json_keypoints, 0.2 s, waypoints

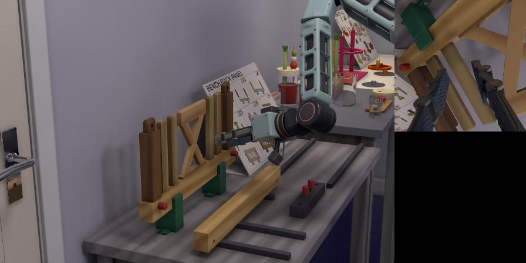R 543 59 933, 90 -21 -38, 33 90 28, 38. Base. Camera -190 1494 1419, 48 -83 -28, -87 -50 -2
{"arm": {"points": [434.6, 84.8, 978.1, 533.1, 32.9, 924.6, 552.3, 85.6, 940.8]}, "base": [0.0, 0.0, 0.000]}

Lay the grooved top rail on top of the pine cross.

{"arm": {"points": [436.8, 95.1, 984.0, 524.9, 39.9, 917.0, 550.8, 90.2, 936.3]}, "base": [0.2, 0.0, 0.000]}
